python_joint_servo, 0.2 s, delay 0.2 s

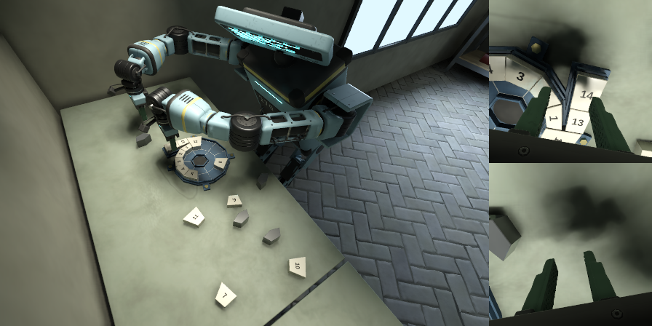R joints 122 51 -94 85 -87 89 -144, 570 -348 75, 1 1 -100, -4 -100 -1, 33. L joints 120 -13 -91 52 93 -89 -117, 538 -122 79, 0 -1 -100, -4 -100 1, 47. Torso joints 393. Base. Camera 711 539 768, -41 -47 -78, -81 58 8
right.servo_j([2.124, 0.891, -1.645, 1.481, -1.526, 1.546, -2.515])
right.gripper.move(0.033)
left.servo_j([2.096, -0.221, -1.594, 0.916, 1.632, -1.557, -2.049])
left.gripper.move(0.047)
torso.move(0.393)
base.move(0.000, 0.000, 0.000)

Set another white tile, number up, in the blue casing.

right.servo_j([2.123, 0.897, -1.645, 1.482, -1.525, 1.544, -2.522])
left.servo_j([2.097, -0.232, -1.596, 0.903, 1.631, -1.559, -2.050])
base.move(0.011, 0.024, 0.097)
